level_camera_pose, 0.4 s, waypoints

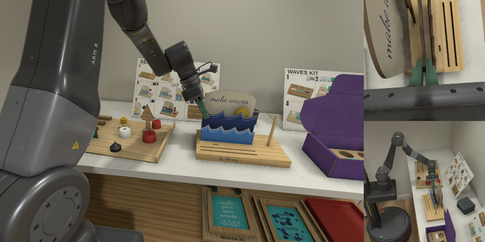R 100 254 623, 47 88 -4, -9 0 -100, 5. Base. Camera 377, 2 41 91, 100 -5 0
R525563406547588496491500400005 B500500500

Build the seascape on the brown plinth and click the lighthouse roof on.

R525565406547588496491500400000
